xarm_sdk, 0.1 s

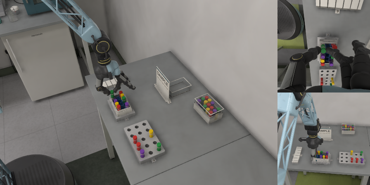R 642 -154 103, 5 0 -100, 99 -12 5, 13, tips 0 -20 176, 30 97 176, 0 16 178, -30 103 173. Base. Camera 349 -1009 910, 34 65 -68, 86 -50 -5
arm.set_servo_cartesian([642.0, -153.6, 103.0, 177.3, -0.4, 83.2])
arm.set_gripper_position(71)
arm.move_thumb(0.0, -20.1, 175.5)
arm.move_index(30.3, 97.3, 175.7)
arm.move_middle(0.0, 16.0, 177.9)
arm.move_ring(-30.3, 103.1, 173.4)
base.move(0.0, 0.0, 0.0)

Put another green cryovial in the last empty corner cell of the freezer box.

arm.set_servo_cartesian([641.7, -153.4, 88.5, 177.4, 0.0, 83.2])
arm.set_gripper_position(0)
arm.move_thumb(0.0, -13.8, 173.3)
arm.move_index(30.3, 97.6, 175.5)
arm.move_middle(0.0, 4.1, 173.6)
arm.move_ring(-30.3, 108.7, 169.6)
